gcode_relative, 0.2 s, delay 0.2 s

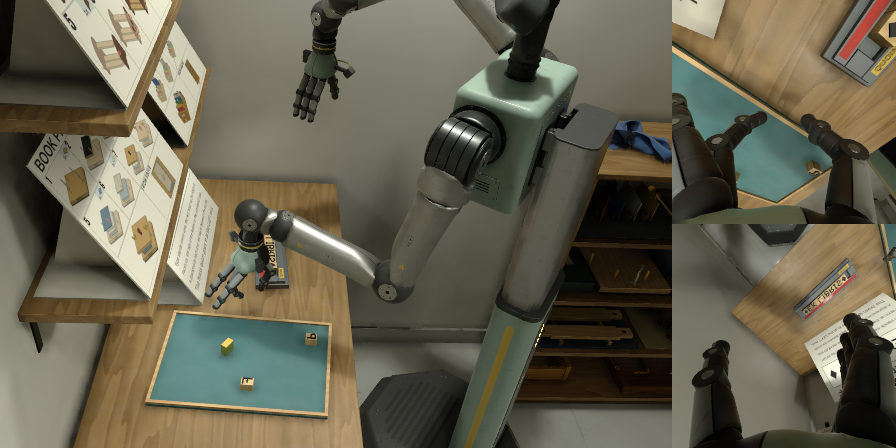R 545 1 426, 0 0 -100, 0 100 0, 126, tips 0 -75 145, 23 74 147, 0 74 147, -23 74 147. L 470 379 81, 0 -1 -100, -43 -90 1, 38, tips 0 29 145, 23 -102 130, 0 -27 146, -23 -102 130. Base. Camera -262 1307 1205, 38 -70 -61, -84 -54 9

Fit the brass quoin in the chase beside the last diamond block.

T2 G91 G1 X-12.8 Y44.1 Z-1.4 A0.4 B0.0 C7.8 S39.5
